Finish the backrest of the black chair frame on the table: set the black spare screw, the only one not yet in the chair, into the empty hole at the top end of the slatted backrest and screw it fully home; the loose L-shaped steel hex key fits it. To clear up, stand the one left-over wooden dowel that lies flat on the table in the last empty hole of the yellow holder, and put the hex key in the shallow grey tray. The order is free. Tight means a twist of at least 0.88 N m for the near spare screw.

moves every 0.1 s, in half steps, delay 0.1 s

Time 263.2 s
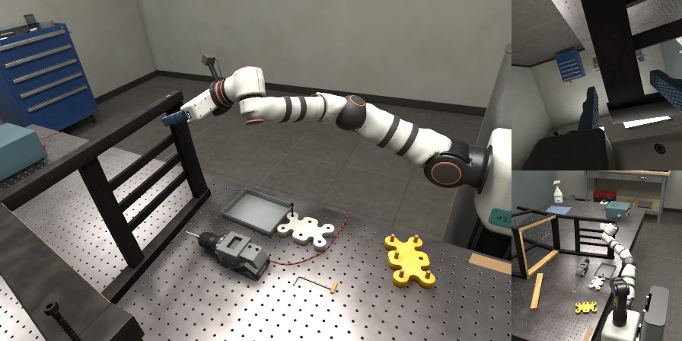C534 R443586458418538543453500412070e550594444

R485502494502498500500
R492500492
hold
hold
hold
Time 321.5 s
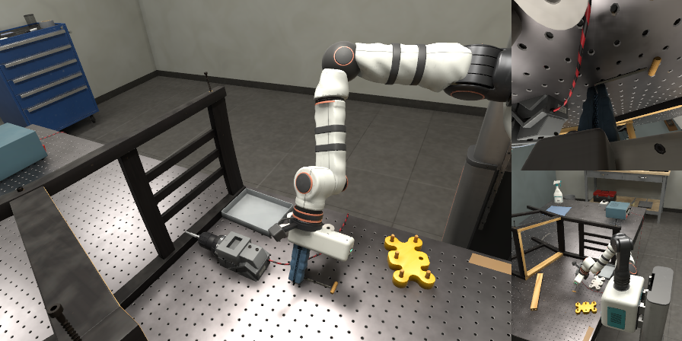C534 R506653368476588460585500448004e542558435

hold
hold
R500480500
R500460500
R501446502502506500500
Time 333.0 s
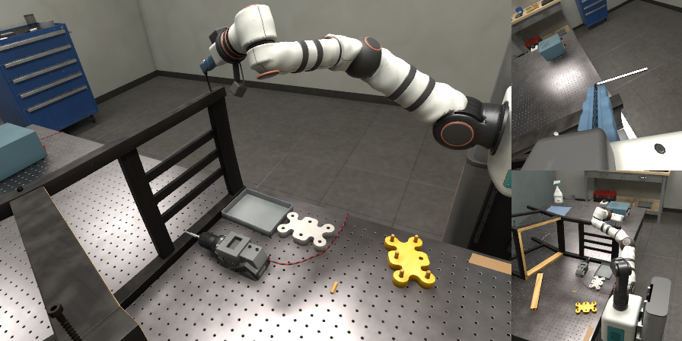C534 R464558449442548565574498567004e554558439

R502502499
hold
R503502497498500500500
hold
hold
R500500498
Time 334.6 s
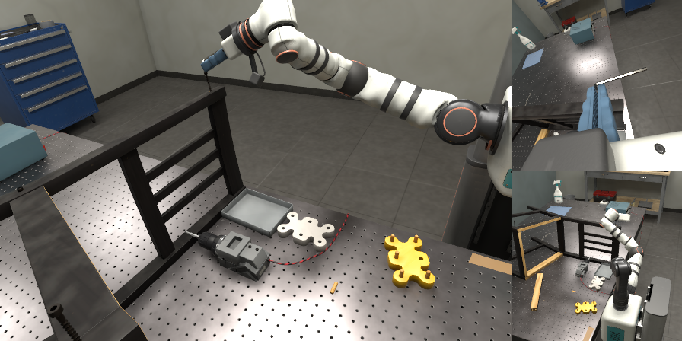C534 R464558449418548531537505593004e552579455

hold
R502498499500500500500
hold
hold
hold
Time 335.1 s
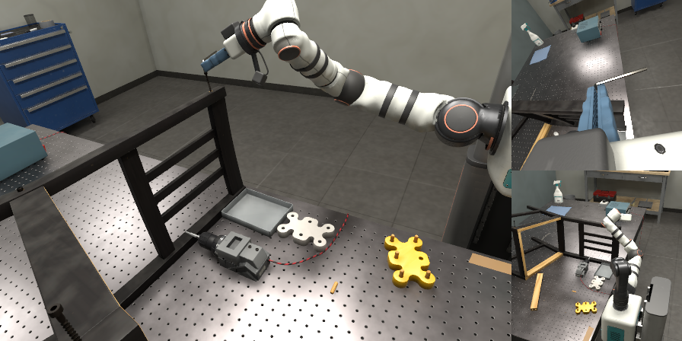C534 R464558449417548529535505593004e551581455

hold
R501500496
hold
R502500499
hold
R505500497
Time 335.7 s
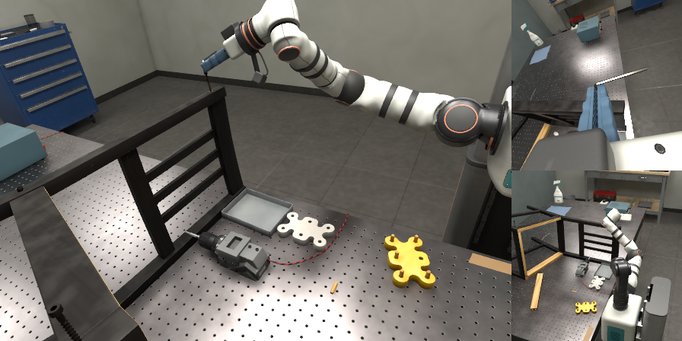C534 R464558449417548529535505593004e551581455

R505502495500502500500
R503502497500508498500
R503502497502514499500
R503502497503520497500
R500502498503520497500
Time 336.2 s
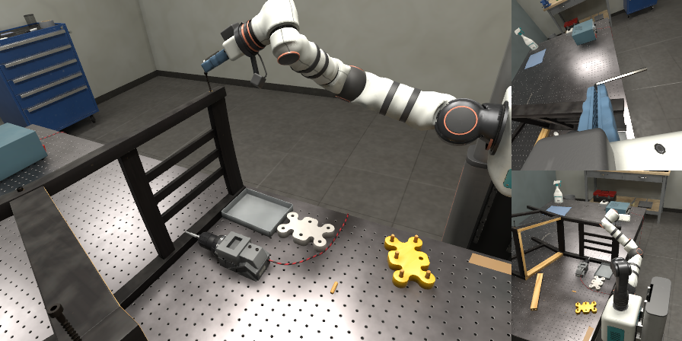C534 R464558449421548538545504589004e553576455

R500502498501520496500
R500502498501522496500
R500502498503522497500
R501502496503520497500
R500502498500520498500
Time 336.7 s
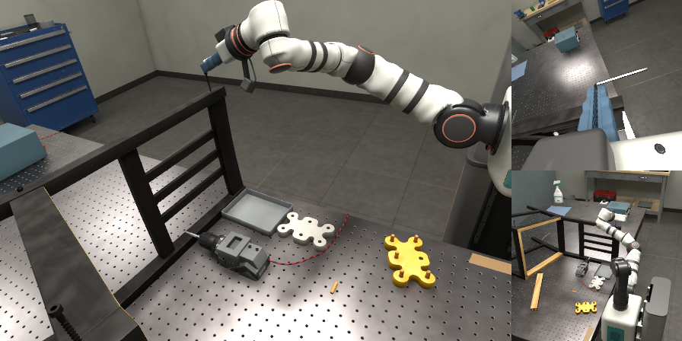C534 R464558449430548553561501580004e554566451

R502502499500522498500
R502502499503522497500
R500502498501520496500
R500502498497512495500
R502502499495504495500
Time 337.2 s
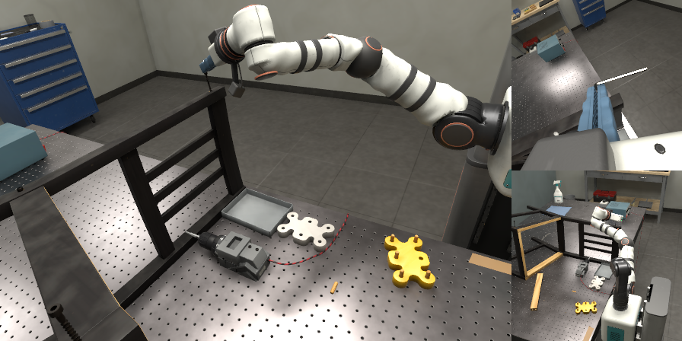C534 R464558449443549566575498566004e554558439

R502502499
hold
hold
R502502499503498503500
R503502497507498506500
hold
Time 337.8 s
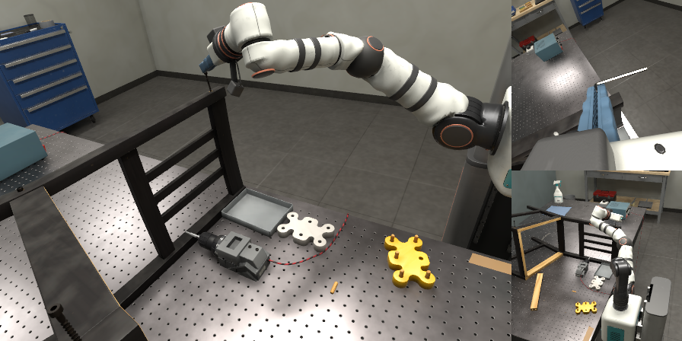C534 R464558449443549566575498566004e554557437

R503500497
hold
hold
hold
R502500500493500494500
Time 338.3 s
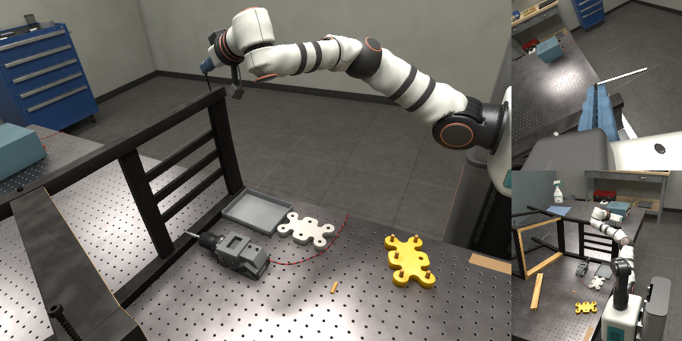C534 R464558448442547567575498566004e554558438

R502502500488500489500
R502500499492500492500
hold
hold
R502502500495500495500
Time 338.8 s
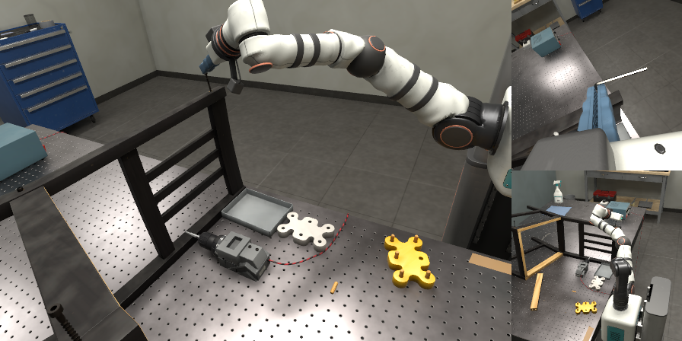C534 R464558449445554563575498566004e554556434

R502502500490500491500
R502500499491500494500
hold
hold
hold
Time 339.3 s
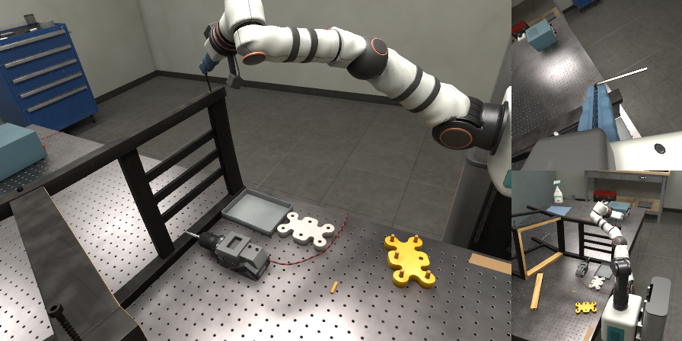C534 R464558449448560560574498567004e553555429

R502500499
R502500499500500500510
R502500499500500500508
hold
hold
hold
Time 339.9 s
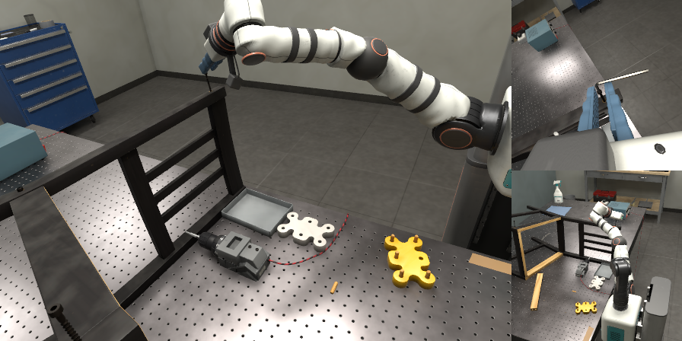C534 R463559449448560560575498567014e553555428

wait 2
R511498488
R519496480501500502500
R524486477503498505500
R521472482506494508507
R507444497514486518500
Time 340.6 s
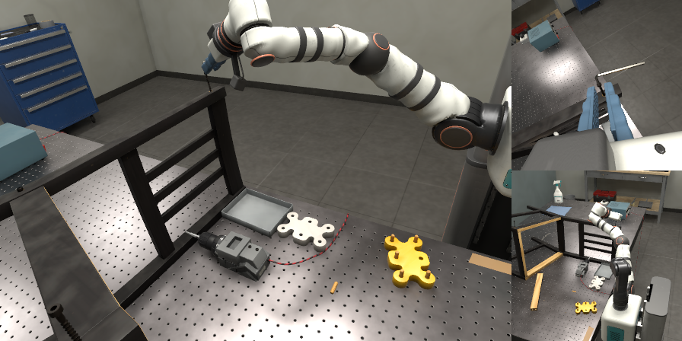C534 R467556444446558561574498567014e556553434

R495422513521478525514
R492422519518470527500
R492432515512462527510
R495450511505454524500
R499466506500446518507
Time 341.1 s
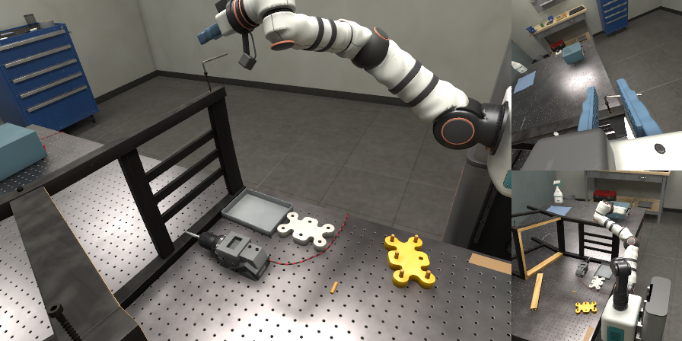C534 R465540447423537552557502582039e559555446

R500476502496440516500
R500480500496440516503
R499484498494442515500
R497490497492442515500
R497496497493442513500
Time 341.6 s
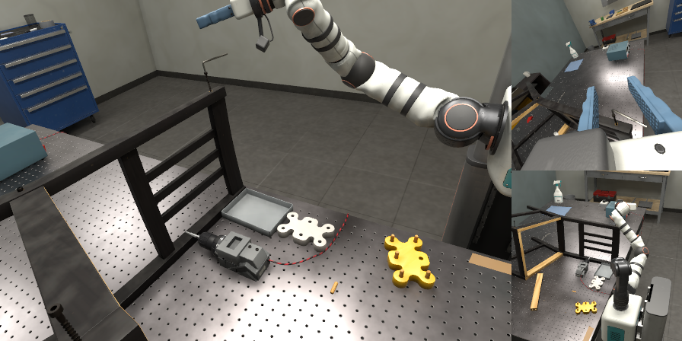C534 R465533448403524496499510599049e557576461

R497500495494446509500
R499500498494456507500
R502496499497468505500
R504496499497484503500
hold
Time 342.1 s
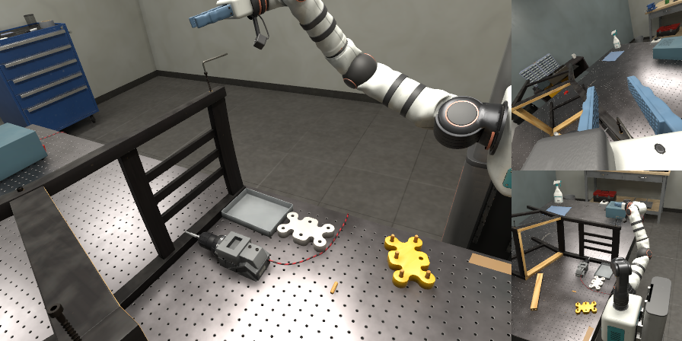C534 R464533448412515456458514590049e561572464

R500500498
hold
hold
R503500497
hold
R503506497
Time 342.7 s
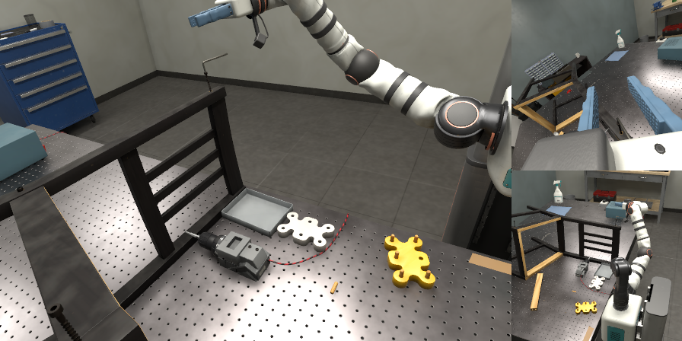C534 R464532448412515456458514589049e561572464

R503518497e498520500
R501534496e500532498
R501546496e496550499
R503550497e490560498
R503546497e494552499
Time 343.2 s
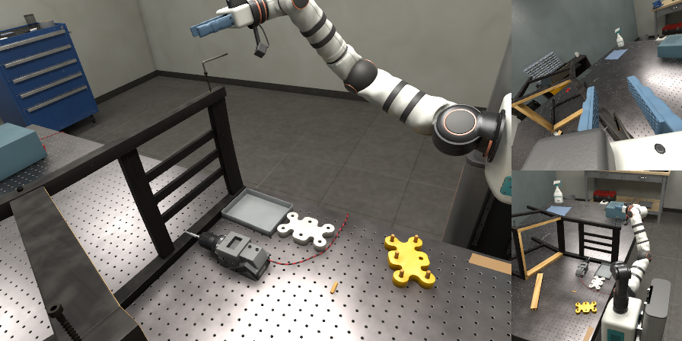C534 R463541449412515456458514589049e560583464

R503536497e504532501
R503520497e512508501
hold
hold
hold
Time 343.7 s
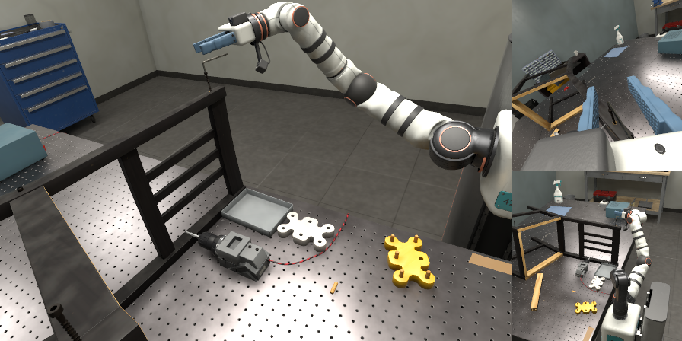C534 R464547448412515456458514589049e561587464

hold
hold
R502522499504496491496
R500540500508490483490
R500540500510490484500
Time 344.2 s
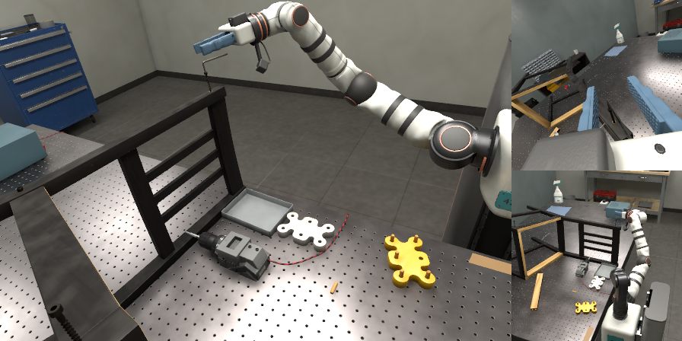C534 R463550449413520454456515589047e562584463

R502530499507492487500
R505516497504496493500
hold
hold
hold
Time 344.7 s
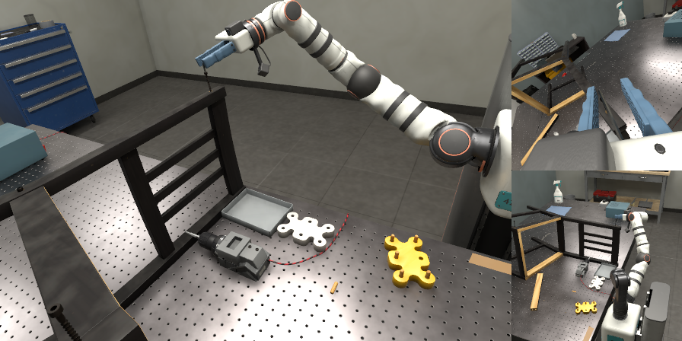C534 R463556449418528451453514587039e563581462

hold
hold
R501500494
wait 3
R502502499500500500485
R502502500500500500474
hold
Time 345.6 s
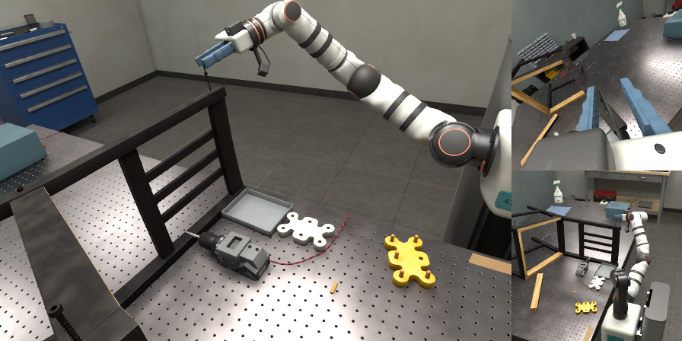C534 R463556449418528451453515587039e562581462

hold
hold
R503500497502500500488
hold
R503500497500500500500
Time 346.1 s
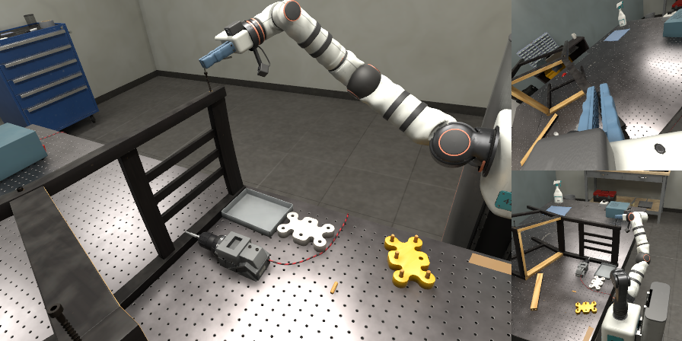C534 R463556449418529451453514587004e563580462

hold
hold
hold
R501504496503518497500
R499504496505538495500
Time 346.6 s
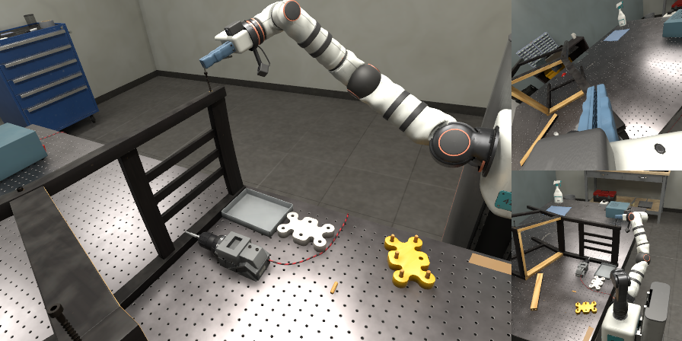C534 R463556449415530456458514590003e562583463

R499502496505544495500
R499502496506550493500
R497502497508570494500
R498502500508586494500
R498502500510588494500
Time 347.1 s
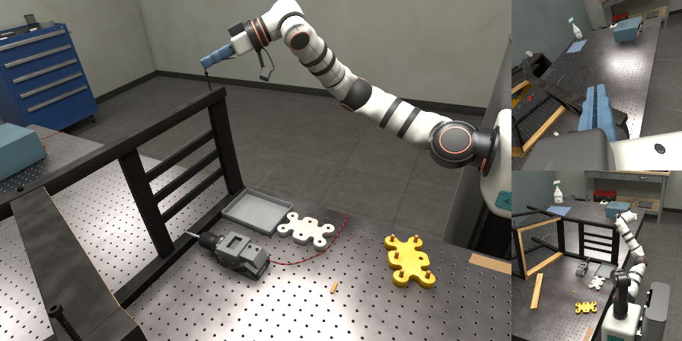C534 R463556450407537501505509599003e557589461

R498502500510582494500
R498502500509568496500
R500502500507552497500
R500502500506542499500
R500502500507542497500
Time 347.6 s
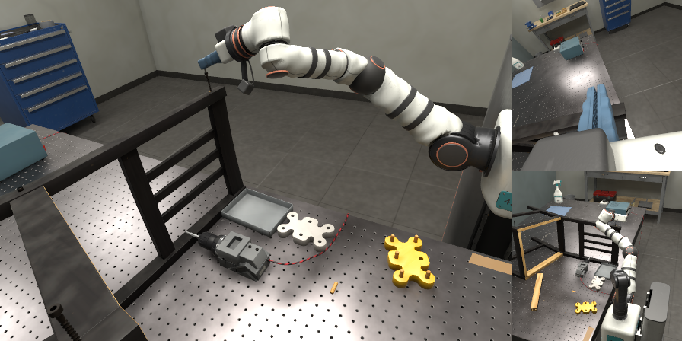C534 R462556450429540558563500577003e557568439

R500502500507540497500
R501500496506528501500
hold
hold
hold
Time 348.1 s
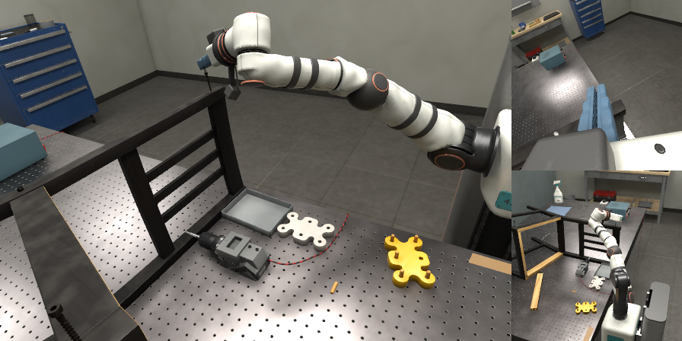C534 R462556450441540570576497565003e553570422

R500502498501492502500
R500502498501476504500
R501502496499470506500
R501502496497476505500
R501502494498482501500
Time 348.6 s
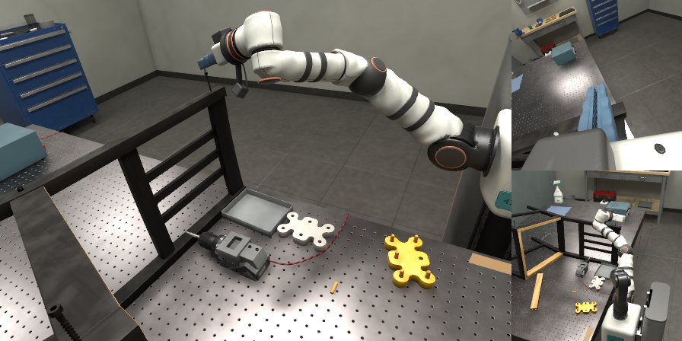C534 R462556450430539560565500576003e556568437

R501502494498486500500
R501502494498490501500
hold
hold
R501498496496472501500
